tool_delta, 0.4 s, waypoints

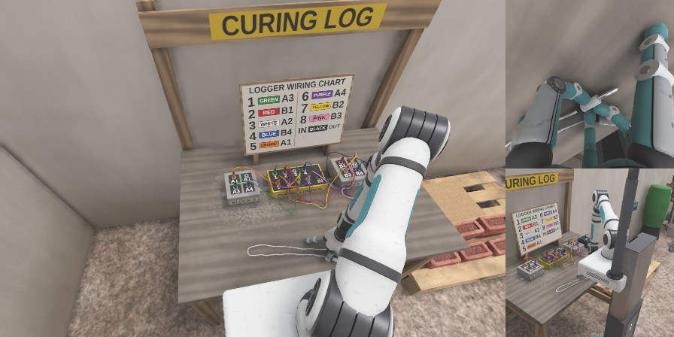R 328 977 381, 1 100 1, -2 1 -100, 12, tips 0 -13 131, 106 -35 135, 7 12 131, -8 12 131, -108 -35 133. Base. Camera 976, 0 76 65, 100 0 0

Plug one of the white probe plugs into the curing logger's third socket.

R501500456499500500488t500504498i493502505m499496498r502496497l509503507 B500500500
